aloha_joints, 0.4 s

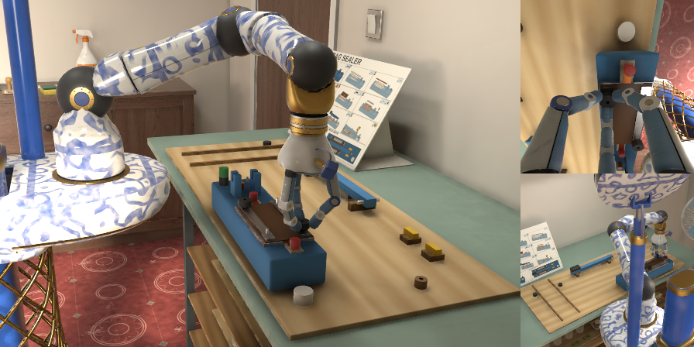R joints 10 66 -81 87 65 83 119, 371 -415 101, -1 0 -100, -85 53 1, 18, tips 0 -17 146, 15 8 146, -15 8 146. Torso joints 527. Base. Camera 12 -1195 470, 32 89 -32, 94 -33 2
[0.181, 1.160, -1.413, 1.511, 1.140, 1.454, 2.070, 0.13, 0.000, -0.017, 0.146, 0.015, 0.008, 0.146, -0.015, 0.008, 0.146, 0.527, 0.000, 0.000, 0.000]

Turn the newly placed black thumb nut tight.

[0.182, 1.171, -1.427, 1.509, 1.155, 1.466, 2.285, 0.02, 0.000, -0.005, 0.140, 0.000, 0.000, 0.138, -0.001, 0.000, 0.138, 0.527, 0.000, 0.000, 0.000]
